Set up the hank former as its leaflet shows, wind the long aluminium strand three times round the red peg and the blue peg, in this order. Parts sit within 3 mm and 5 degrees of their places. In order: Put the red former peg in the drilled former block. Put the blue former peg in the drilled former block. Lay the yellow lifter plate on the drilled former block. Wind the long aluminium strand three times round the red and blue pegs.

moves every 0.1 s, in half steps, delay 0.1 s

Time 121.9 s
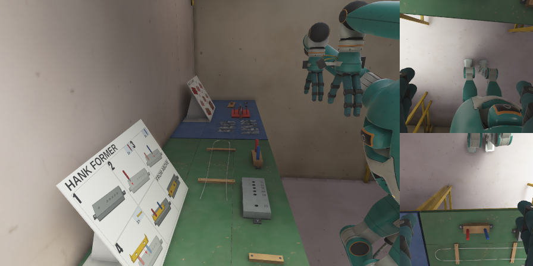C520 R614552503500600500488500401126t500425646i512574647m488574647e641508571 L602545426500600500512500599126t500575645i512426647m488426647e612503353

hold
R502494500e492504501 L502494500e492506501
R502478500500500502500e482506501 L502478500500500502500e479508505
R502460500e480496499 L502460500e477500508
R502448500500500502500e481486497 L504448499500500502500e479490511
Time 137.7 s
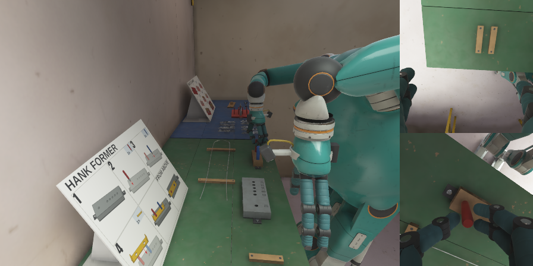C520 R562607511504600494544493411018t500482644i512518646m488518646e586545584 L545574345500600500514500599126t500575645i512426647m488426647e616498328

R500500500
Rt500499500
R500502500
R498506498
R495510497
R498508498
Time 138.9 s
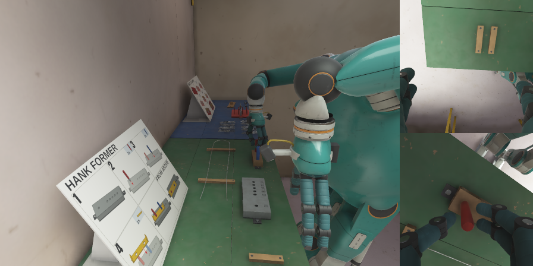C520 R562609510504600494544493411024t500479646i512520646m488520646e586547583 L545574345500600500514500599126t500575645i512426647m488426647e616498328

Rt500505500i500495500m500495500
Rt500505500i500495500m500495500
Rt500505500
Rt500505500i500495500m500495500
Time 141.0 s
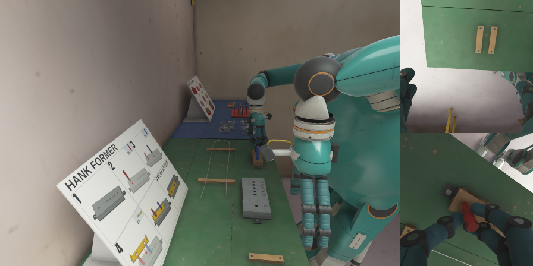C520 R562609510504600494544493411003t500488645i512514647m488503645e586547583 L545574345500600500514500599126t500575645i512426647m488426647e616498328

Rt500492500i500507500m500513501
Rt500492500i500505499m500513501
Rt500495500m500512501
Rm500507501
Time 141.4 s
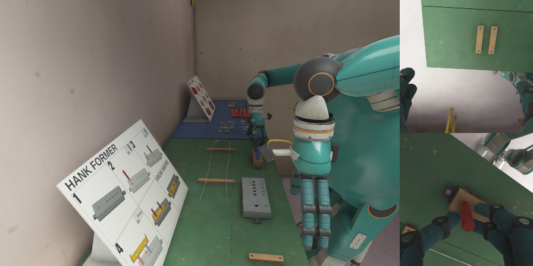C520 R562609510504600494544493411018t500481645i512519647m488513645e586547583 L545574345500600500514500599126t500575645i512426647m488426647e616498328

hold
hold
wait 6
R502500502
hold
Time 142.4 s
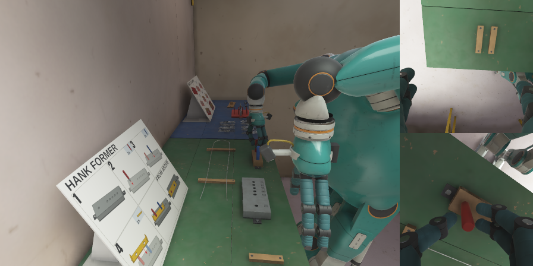C520 R562609510504600494544493411023t500479645i512520646m488519646e586547583 L545574345500600500514500599126t500575645i512426647m488426647e616498328

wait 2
Rt500504500i500496500m500496500
hold
Ri500496500m500496500
Rt500504500i500495500m500496500
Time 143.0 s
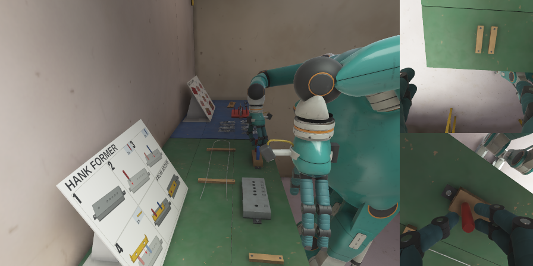C520 R562609510504600494544493411016t500483645i512517646m488516646e586546583 L545574345500600500514500599126t500575645i512426647m488426647e616498328

Rt500504500m500496500
Ri500495500m500496500
Rt500504500i500495500m500496500
Rt500504500i500495500m500496500
Rt500499500i500498500m500496500
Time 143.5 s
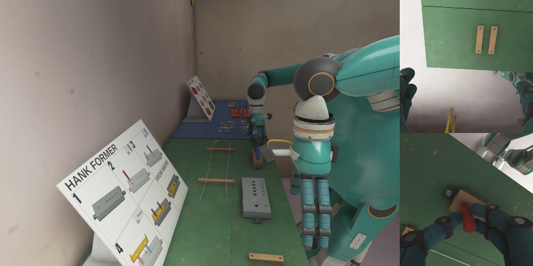C520 R562609510504600494544493411008t500486645i512512647m488512646e586546583 L545574345500600500514500599126t500575645i512426647m488426647e616498328

Ri500500499m500495500
Ri500500499m500495500
Rt500501500i500499500m500501500
Rt500506498i500495498m500498498
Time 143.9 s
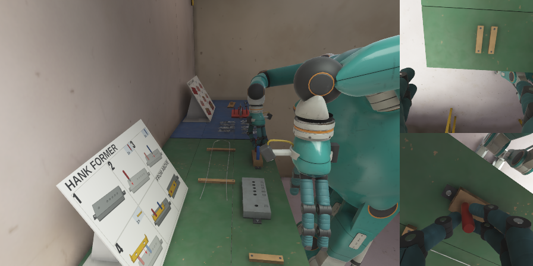C520 R562609510504600494544493411007t500485645i512512646m488507647e586546583 L545574345500600500514500599126t500575645i512426647m488426647e616498328

Rt500509497i500493498m500497498
hold
Rt500506498i500493498
Rt500507497i500491497m500497499
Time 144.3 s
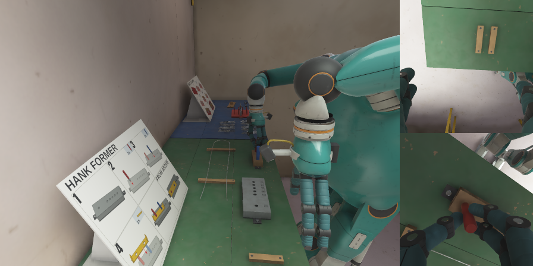C520 R562609510504600494544493411002t500489645i512511647m488505645e586546583 L545574345500600500514500599126t500575645i512426647m488426647e616498328

Rt500508496i500489495m500496498
Rt500509496
Rt500504498i500494498m500499499
Rt500499500i500500501m500502501
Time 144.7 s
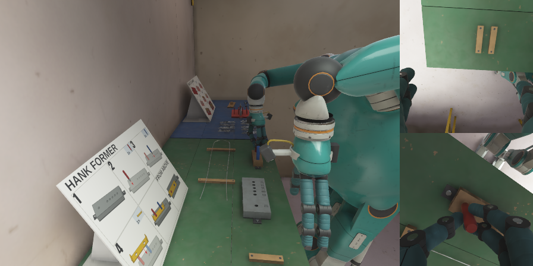C520 R562609510504600494544493411000t500489644i512511646m488502644e586547583 L545574345500600500514500599126t500575645i512426647m488426647e616498328

Rt500498500i500502500m500504501
Rt500497500i500503500m500505501
Rt500496500i500504499m500506500
Rt500492500i500508499m500513501
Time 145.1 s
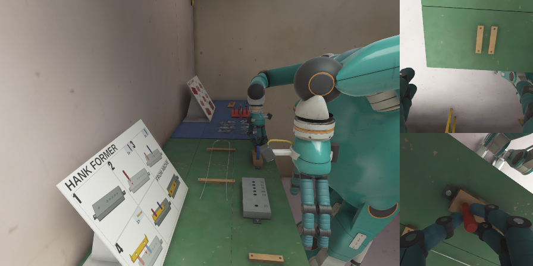C520 R562609510504600494544493411005t500487645i512513647m488505645e586546583 L545574345500600500514500599126t500575645i512426647m488426647e616498328

Rt500493501i500507500m500512502
Ri500505500m500510502
hold
hold
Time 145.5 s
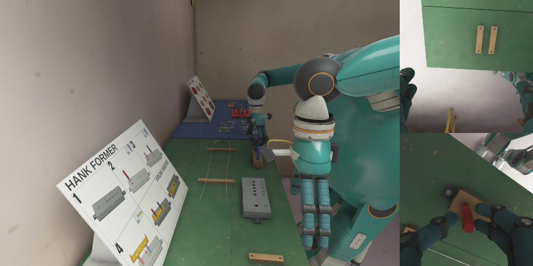C520 R562609510504600494544493411022t500480645i512520646m488517646e586546583 L545574345500600500514500599126t500575645i512426647m488426647e616498328

Rm500502500
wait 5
R498498498
hold
hold
hold
